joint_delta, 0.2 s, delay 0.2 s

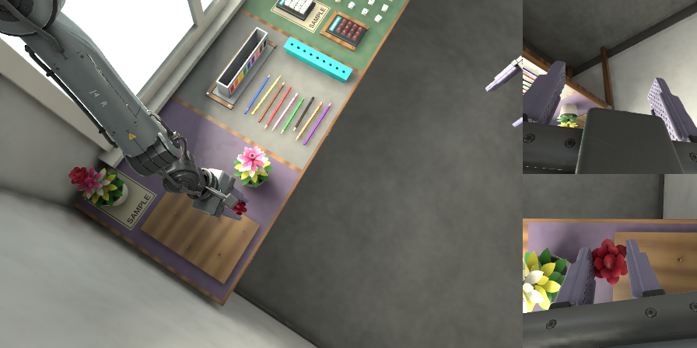R joints 9 71 -66 86 -8 7 -134, 338 -428 164, 40 37 -84, 68 -73 0, 35. L joints 60 57 -93 106 -47 -13 -153, 413 219 287, 11 -32 -94, 97 -15 17, 94. Torso joints 667. Base. Camera 481 -441 957, -24 12 -96, 44 90 1

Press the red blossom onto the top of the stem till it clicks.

R431618495721597369587499 L500501500501499500500500 B500500500
